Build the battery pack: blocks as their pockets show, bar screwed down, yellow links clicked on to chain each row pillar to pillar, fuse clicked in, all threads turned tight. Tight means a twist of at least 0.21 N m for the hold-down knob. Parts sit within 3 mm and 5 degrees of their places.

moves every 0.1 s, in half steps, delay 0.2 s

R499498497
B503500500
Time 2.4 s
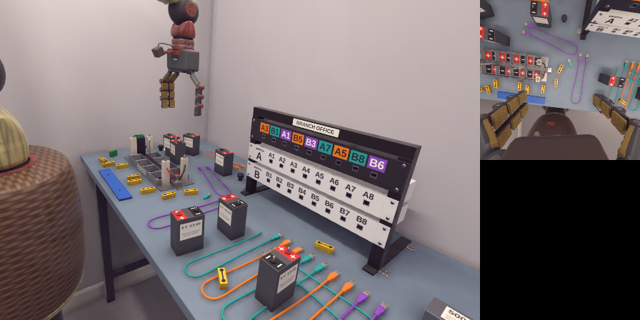C519 R462538462500600499575500434132e395408407

B511501500
B521502500
B528502500
R503500504 B530502501
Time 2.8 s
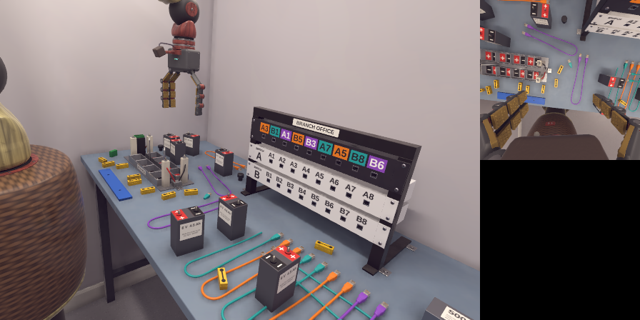C519 R463538463500600500575500434132e397409408

B528502501
B521502500
hold
hold
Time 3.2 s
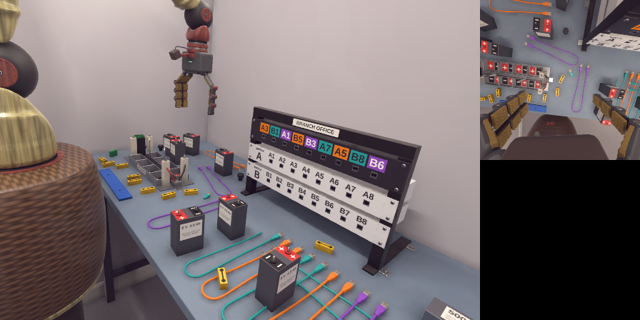C519 R471539475500600499575500434132e404409418

hold
hold
hold
hold
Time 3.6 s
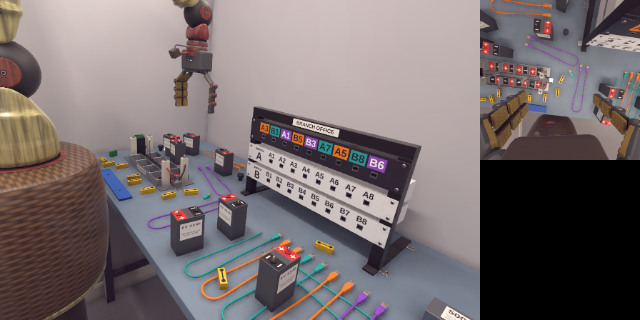C519 R470537474500600500575500434132e404408419

hold
hold
hold
R500500488
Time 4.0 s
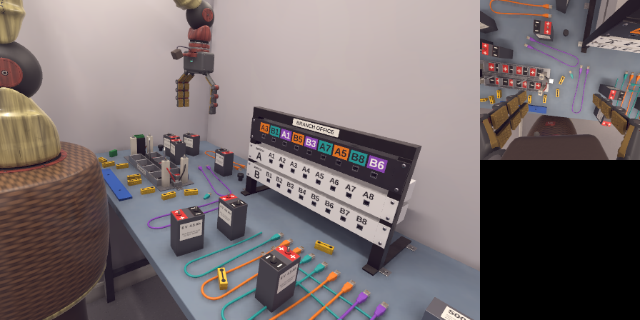C519 R471538475500600499575500434132e405409420

R504506477500500500460
R506512456500502500460
R508518436500504500460
R509524414500508500500
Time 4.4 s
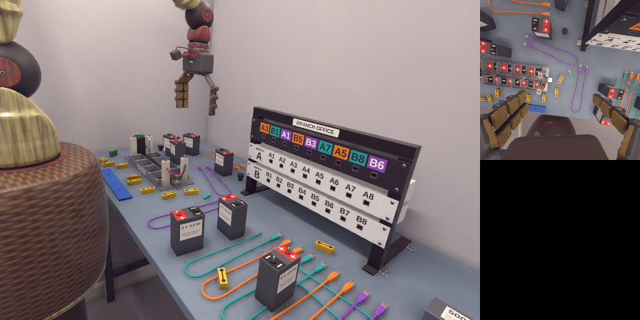C519 R471539472500600499575500434132e405408419

R510530400500510500500
R513530395498512499460
R513532393498512499460
R513532393498512499460
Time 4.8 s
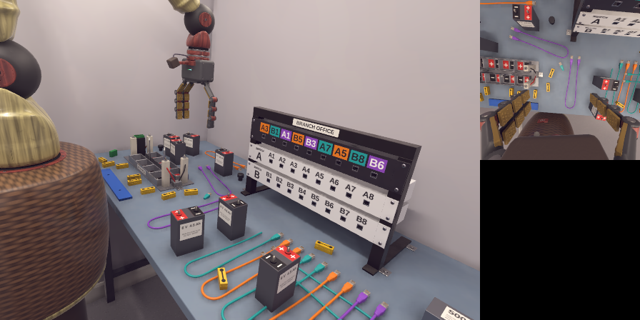C519 R473545455499600500571501430120e404408414

R512532392498512499460
R511532394498512499467
R511532394498512499500
R511532394498512499500
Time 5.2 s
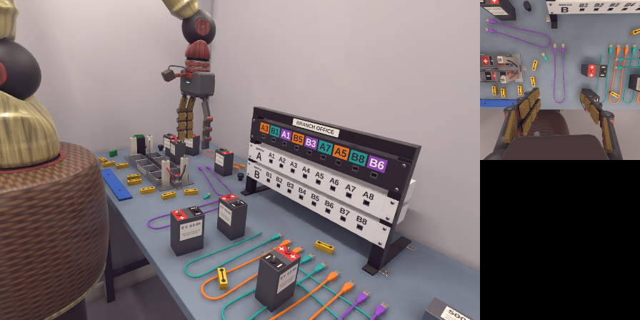C519 R476552433499600501565501424084e406409409

R512534392497512498500
R511534394497512498500
R510536400498512499500
R508544420498508499500
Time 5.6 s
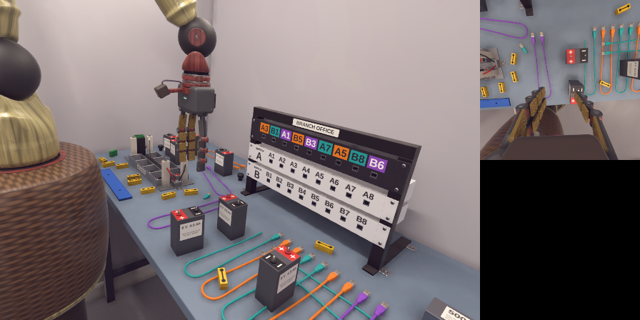C519 R479559412500600501559501419065e410410404

R505550446497506498500
R502542471
R499528490
R498512499
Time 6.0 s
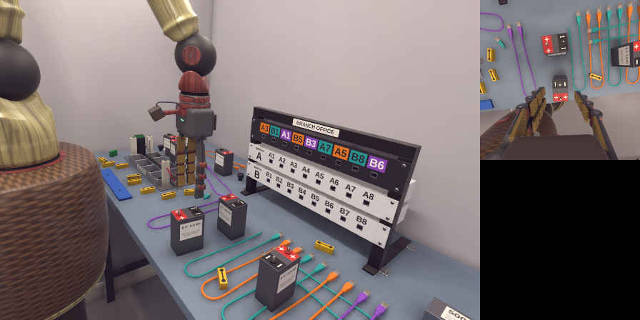C519 R480569397500600501554501416065e418414399

hold
R497498501500500500500
hold
hold
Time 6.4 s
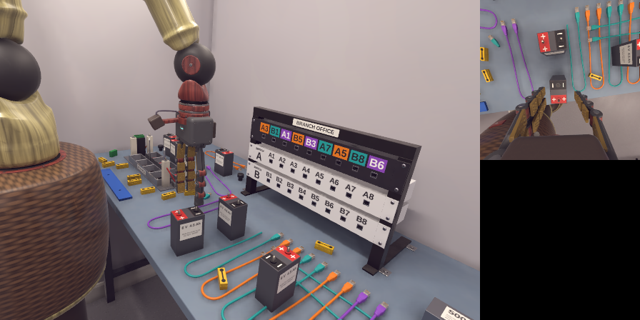C519 R480571397500600500554500416065e421416399

hold
R497496498
R494502499
R492510498
R489526499
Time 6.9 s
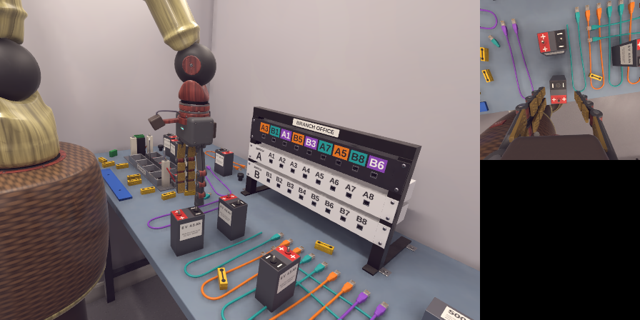C519 R480571397500600500554500416065e421416398

R488542498
R488552498
R491550500
R494538499
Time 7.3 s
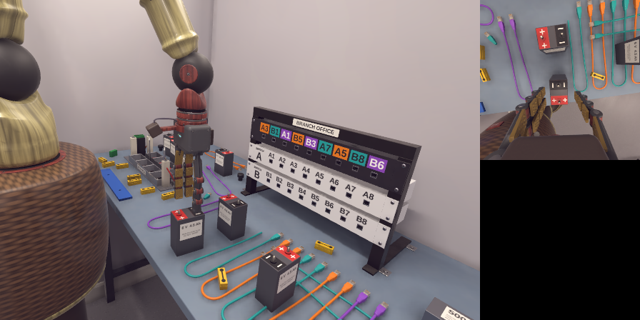C519 R479577396500600500554500416065e425418398

R496526500
R496514500
hold
hold
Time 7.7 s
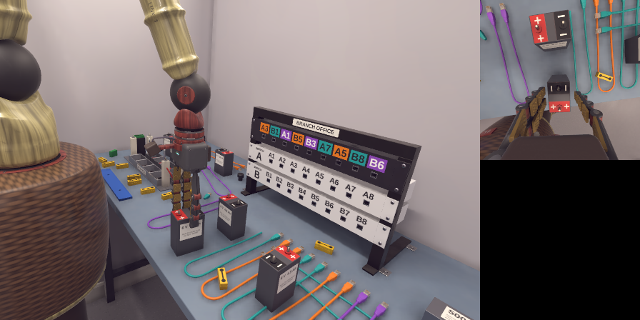C519 R478586396500600500554500416065e432423398

R498496499500500500469
hold
hold
hold
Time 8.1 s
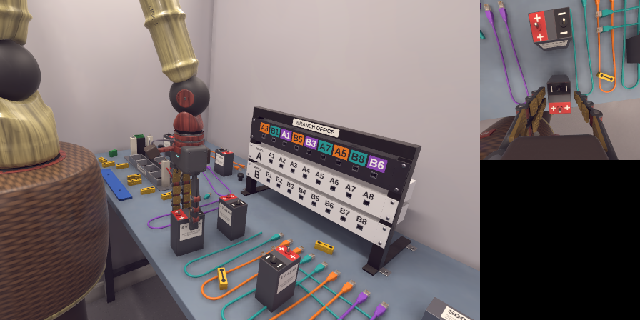C519 R478587396500600500554500416065e432423398

hold
hold
hold
hold
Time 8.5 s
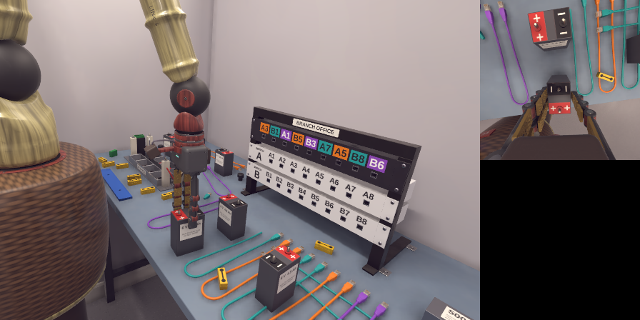C519 R478587396500600500554500416047e433423398

hold
hold
R497494501
R497486501
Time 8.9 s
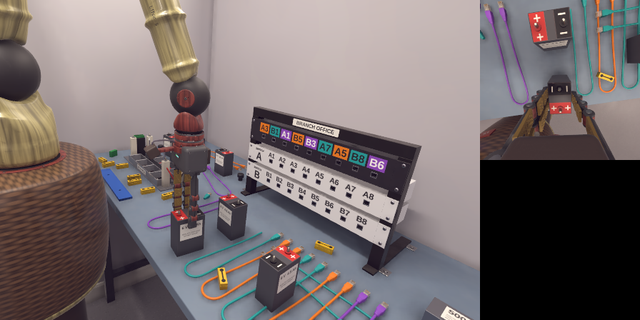C519 R478587396500600500554500416046e433423398

R497472501
R497444505500502500500
R493420512500506500500
R484400528501514498500
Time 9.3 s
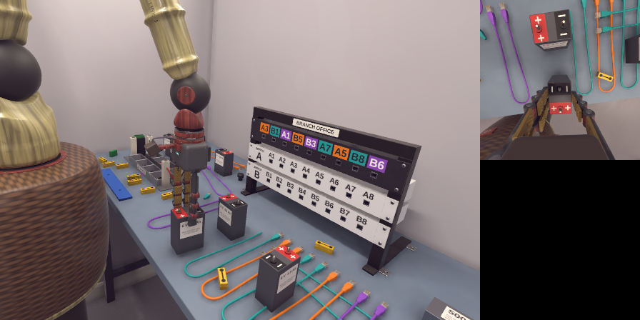C519 R478584397500600500554500416046e431422398

R479394546501520498500
R471406569500528500500
R466426586500532500500
R463450600500534500500
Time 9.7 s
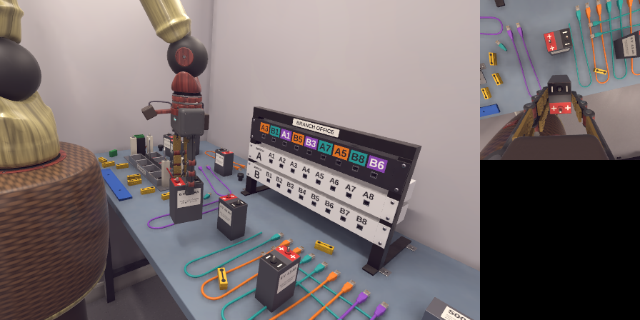C519 R475566403500600500544500410046e415413400

R460464606502534501500
R456474608503534502500
R458478609504536500500
R456480608503536499500
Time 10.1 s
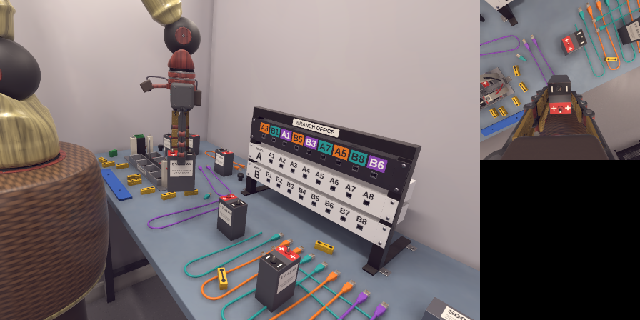C519 R468557423500600499522499402046e403409405

R455480610502536501500
R455480610502534501500
R459480612502534501500
R458480609504534500500
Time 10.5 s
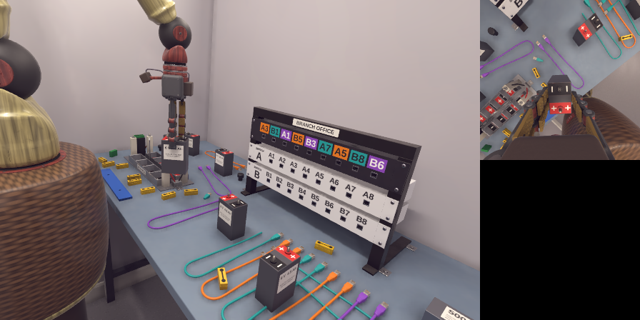C519 R459554446500600499497499400046e398408409

R458480609504536500500
R457480606502536501500
R458480609502536501500
R458480609502534501500
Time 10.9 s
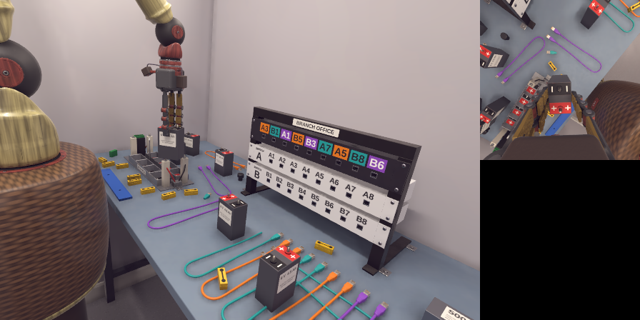C519 R451552468501600499473500404046e397408415

R458480609503534502500
R459480607503534502500
R459480607503536499500
R460480606503536499500
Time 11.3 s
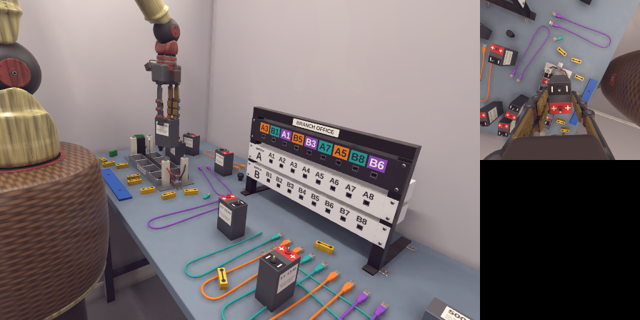C519 R443549490500600499451499413046e398410424

R460480601502532501500
R468480587502526501500
R473482574502522501500
R475484566504518500500
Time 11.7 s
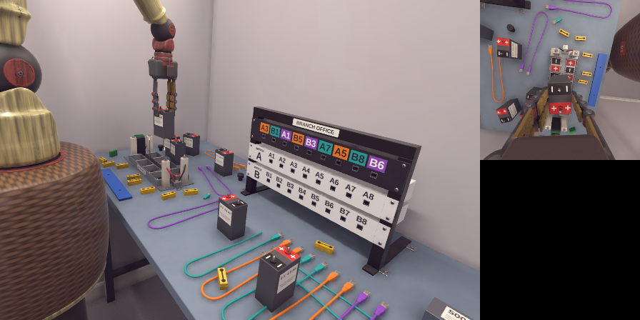C519 R435546512500600499432499427046e399412435

R475488562502514501500
R478504556502508501500
R480522548502506501500
R489528528
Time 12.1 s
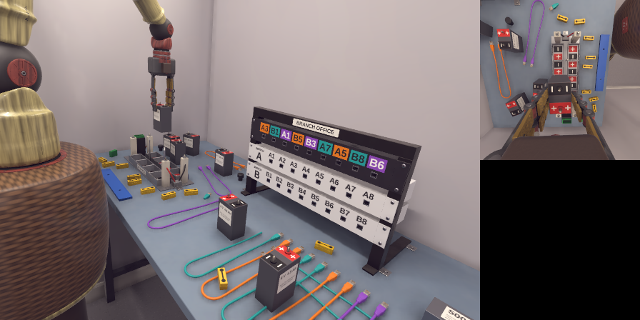C519 R430545525500600499424499435046e398415443

R497520510
R500508496
hold
hold
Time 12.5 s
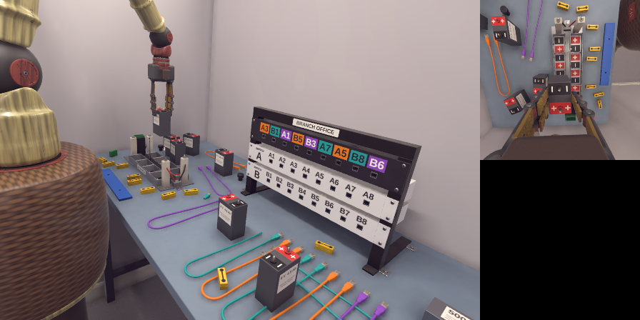C519 R428552531500600500423500437046e399419450

hold
hold
hold
R500490496
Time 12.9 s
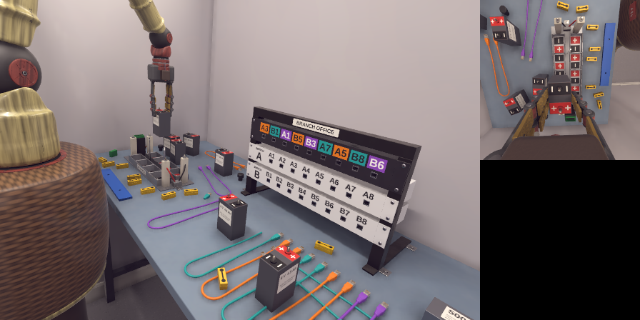C519 R428552531500600500423500437046e399419451

hold
hold
R502490497
hold
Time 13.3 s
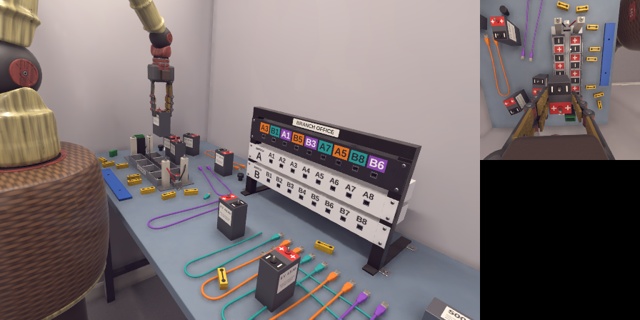C519 R428551531500600500423500437046e399419450

hold
R499502497
R497512496
R497532496498500499500
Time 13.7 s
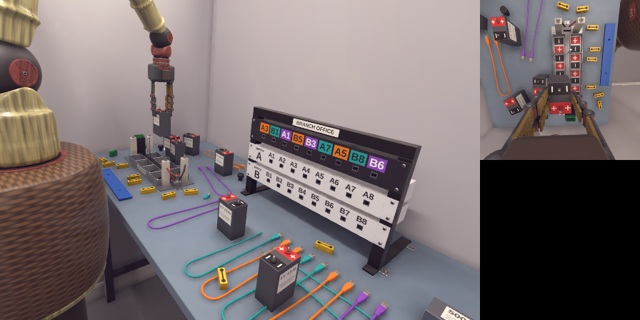C519 R428551531500600500423500437046e399419450

R499546497
R499558497
R499558497
R500556496
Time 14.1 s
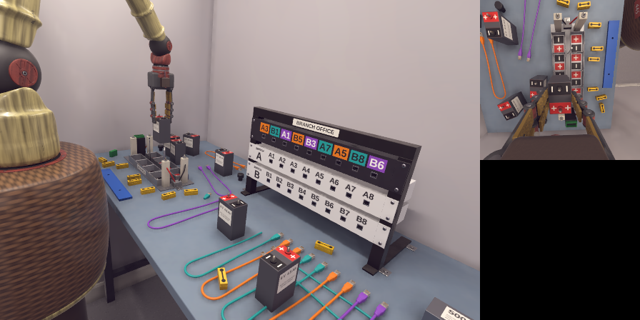C519 R428560531500600499423500437046e400422454

R499550493
R500536496
R499520497
R501504498
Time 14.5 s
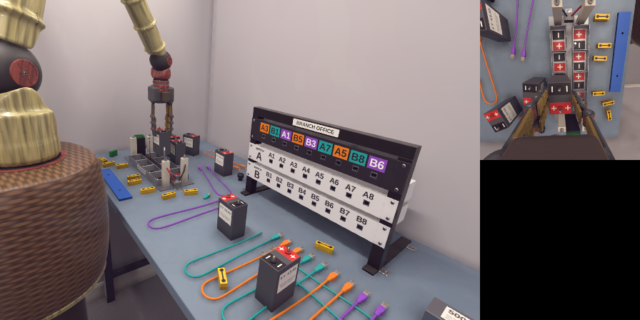C519 R427573531500600499423500437046e403427461

R500496496
hold
hold
hold
hold
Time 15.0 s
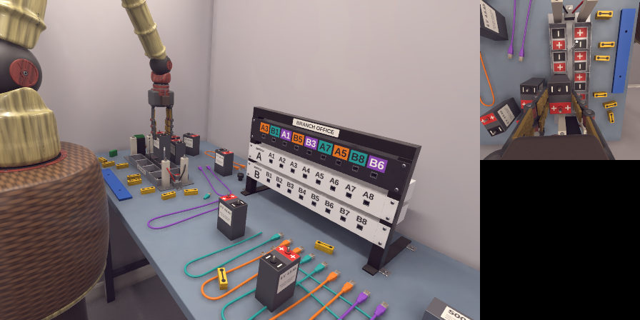C519 R427575531500600499423500437046e403429462

R497500496
R497510496501502498500
R497520496
R499522497500500500500
R501522498
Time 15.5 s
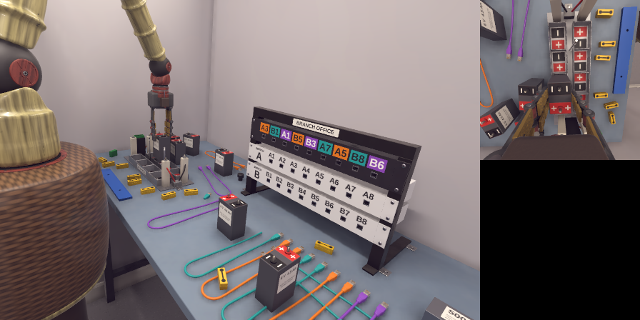C519 R427578531501600500422500437046e403430463

R502522497
R502520497
R500514496
R499504497
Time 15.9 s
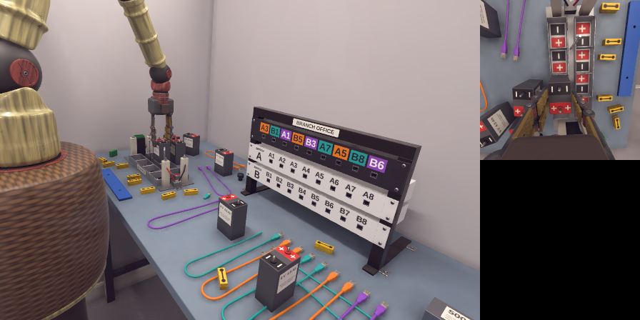C519 R427584531500600499422500437046e404433467

hold
hold
R499500497500500500510
R499500497500500500509
hold
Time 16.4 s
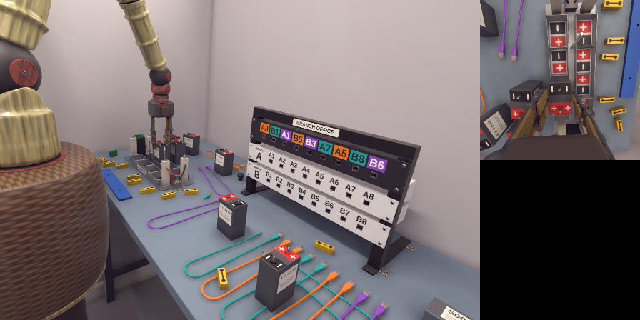C519 R427586531500600499422500437046e405435468

hold
hold
hold
hold
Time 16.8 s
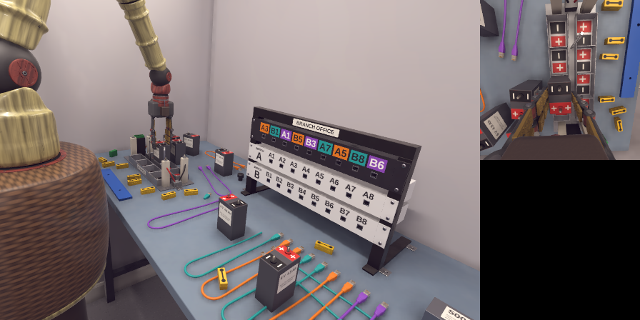C519 R427586531500600499422500437050e405435468

hold
R500490496
R500484496
R500468496
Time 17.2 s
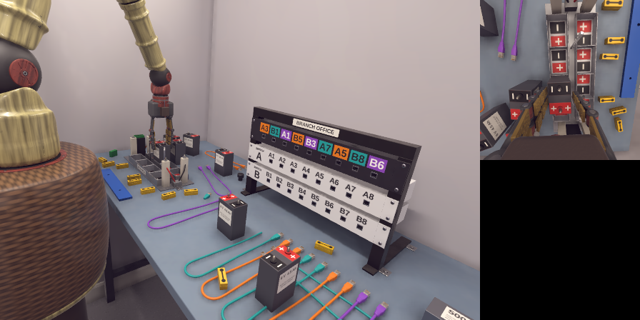C519 R427586531500600499422500437056e405435468

R500452496
R510436508500502500509
R524428523500504500500
R540434543500508500500
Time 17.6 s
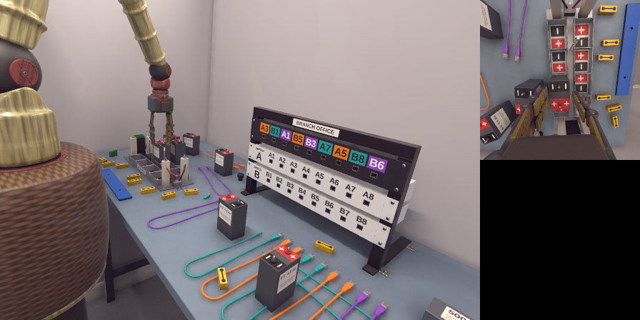C519 R427580531501600500422500437056e404432465

R557452559500510500500
R558484560500510500500
R549512548502508501500
R528526527502506501500
